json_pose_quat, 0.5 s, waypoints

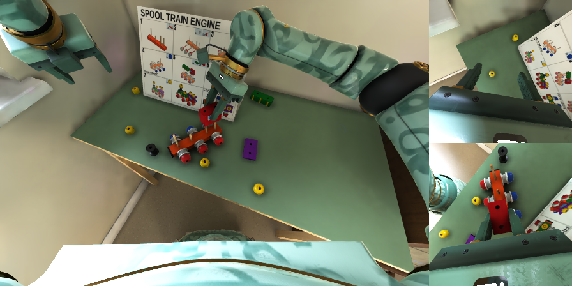R 513 7 125, -25 43 -87, 86 50 0, 33. L 543 305 234, 44 25 -86, 51 -86 1, 78. Base. Camera 213 -1 447, 51 -1 -86, -1 -100 0
{"right": {"position": [0.513, 0.007, 0.125], "rotation": [0.224, -0.482, -0.837, -0.128], "gripper": 0.033}, "left": {"position": [0.543, 0.305, 0.234], "rotation": [0.065, -0.931, -0.258, -0.252], "gripper": 0.078}, "base": [0.000, 0.000, 0.000]}

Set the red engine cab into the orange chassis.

{"right": {"position": [0.514, 0.007, 0.080], "gripper": 0.000}, "left": {"position": [0.543, 0.304, 0.235], "rotation": [0.065, -0.931, -0.258, -0.251]}}
